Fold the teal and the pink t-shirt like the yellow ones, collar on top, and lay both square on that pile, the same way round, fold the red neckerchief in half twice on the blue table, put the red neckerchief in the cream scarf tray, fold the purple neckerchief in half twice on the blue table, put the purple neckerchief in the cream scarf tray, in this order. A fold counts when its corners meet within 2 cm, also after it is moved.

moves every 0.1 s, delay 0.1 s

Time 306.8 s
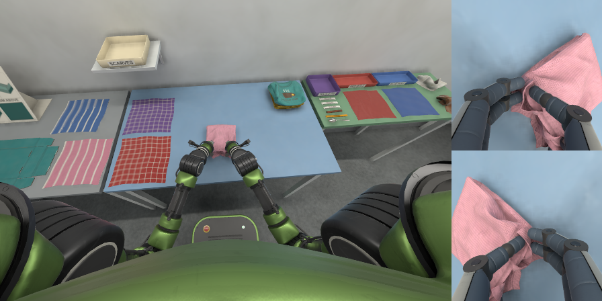C562 R509686348501588547560538429008t500487645i512512646m488512646e562656235 L476686348498588547555461574009t500513644i512487646m488487646e440656227

R502499494496500500500t500496500i500504500m500504500 L499499494496500500500t500503500m500497500
R501498494496499499500t500497500i500504500m500503500 L499499494496500500500t500502500i500497500m500497500
R501499494496499499500m500503500 L498499494495501500500
R501499494496499500500t500497500i500504500m500504500 L498499494495501500500t500503500i500497500m500497500
R502499494495499500500 L498499494495501500500i500497500
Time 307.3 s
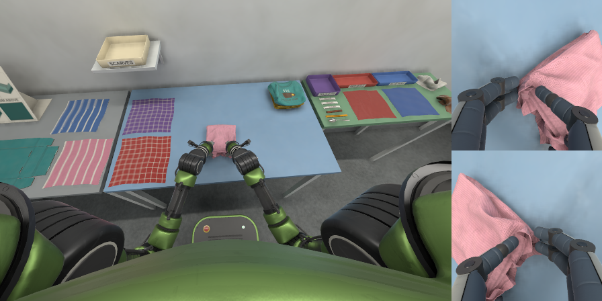C562 R510686346501590543561533428022t500480646i512519647m488519647e561656235 L476686346498590543556466576022t500521646i512481646m488481647e441656228

R502499494495500500500t500497500i500503500m500503500 L499499494496500500500t500503500i500497500m500497500
R502499494496500499500 L499498494496500500500
R501498494496500500500 L499498494496500500500i500498500m500498500
R501494496496499500500i500501500 L499494496496500500500i500499500
R501489498496499500500 L498489497496500500500
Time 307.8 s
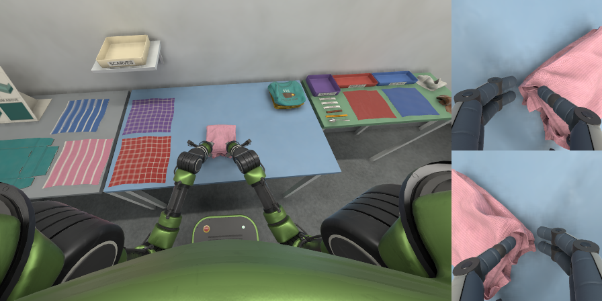C562 R511686344501593537561529426029t500476646i512522647m488522647e561656236 L475686344498593537556470577029t500524646i512478647m488478647e441656229

R502484499496499500500 L498484499496500500500
R503482500495500500500 L497481500495500500500
R504480500494500500500 L496480500495500500500
R505479501494500499500 L496480501494500500500
R505480502493501500500 L495480502493500500500
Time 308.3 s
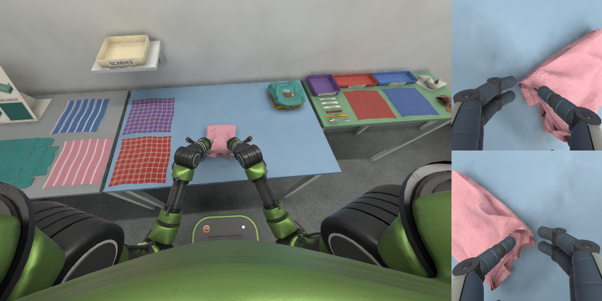C562 R511681344500595531562525425030t500476646i512523647m488523647e559657239 L474681343498595531556475579030t500524646i512477647m488477647e442657232

R506481504493501500500 L494481504493499500500
R507483510492503500500 L493482510492498500500
R508483517492503500500 L492484517492498500500
R509484526492505500500 L491484526492497500500
R510485534492505501500 L491485534492496499500
